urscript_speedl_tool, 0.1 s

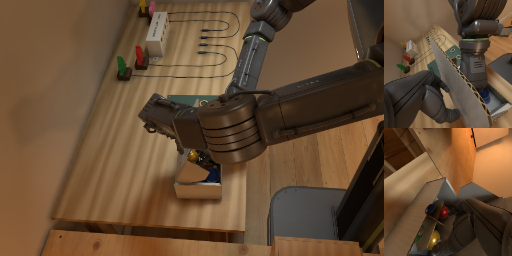R -46 886 609, -40 86 31, -42 13 -90, 46, tips 12 0 105, 13 80 106, 5 36 62, -8 34 55, -18 33 50. L -104 796 575, 9 96 -27, -6 -26 -96, 25, tips 12 -13 104, 12 -66 105, 5 -37 62, -8 -34 56, -18 -33 50. Base. Camera 983, -8 78 62, 100 10 0

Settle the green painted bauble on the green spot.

speedl(in_tool([0.016, -0.029, -0.038, 0.06, 0.53, 0.40]), a=5) # right
rq_move(79) # right
set_thumb([0.000, 0.000, 0.000]) # right
set_index([0.000, 0.000, 0.000]) # right
set_middle([0.000, 0.000, 0.000]) # right
set_ring([0.000, 0.000, 0.000]) # right
set_little([0.000, 0.000, 0.000]) # right
speedl(in_tool([0.000, 0.000, 0.000, 0.00, 0.00, 0.00]), a=5) # left
rq_move(175) # left
set_thumb([0.000, 0.000, 0.000]) # left
set_index([0.000, 0.000, 0.000]) # left
set_middle([0.000, 0.000, 0.000]) # left
set_ring([0.000, 0.000, 0.000]) # left
set_little([0.000, 0.000, 0.000]) # left
set_base([0.000, 0.000, 0.00])
